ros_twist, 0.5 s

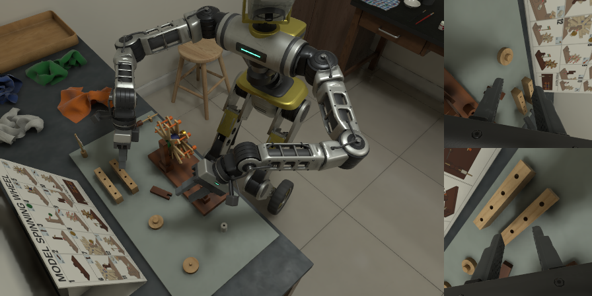R 594 -147 84, 39 11 -91, -66 -67 -36, 40. L 596 117 141, 54 -53 -65, 42 -50 76, 40. Base. Camera 944 473 938, -52 -36 -77, -59 81 2

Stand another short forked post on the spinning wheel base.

right_twist: {linear: {x: -0.116, y: -0.097, z: 0.093}, angular: {x: -0.57, y: -0.58, z: 0.53}}
right_gripper: {position: 0.040}
left_twist: {linear: {x: -0.022, y: -0.104, z: -0.086}, angular: {x: -0.69, y: 1.39, z: 0.78}}
left_gripper: {position: 0.040}
cmd_vel: {linear: {x: 0.000, y: 0.000}, angular: {z: 0.000}}
